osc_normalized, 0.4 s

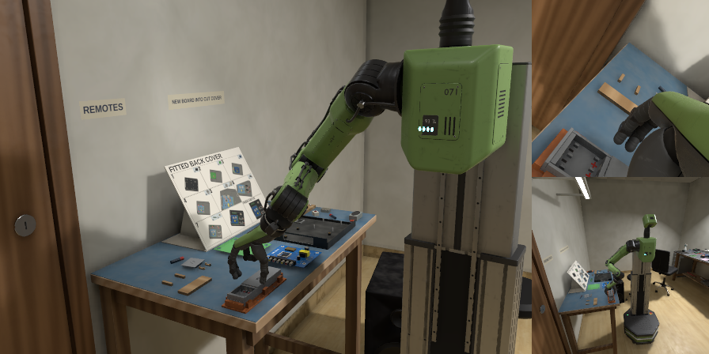R 254 -398 58, 0 -1 -100, 15 -99 1, 58, tips 15 10 124, 24 83 126, 6 83 126, -10 40 66. Base. Camera 1023 275 534, -76 -61 -22, -62 79 -3

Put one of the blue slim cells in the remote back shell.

[0.002, -0.002, 0.261, 0.000, 0.000, 0.000, -0.20, 0.000, 0.000, 0.000, 0.000, 0.000, 0.000, 0.000, 0.000, 0.000, 0.000, 0.000, 0.000, 0.000, 0.000, 0.000]
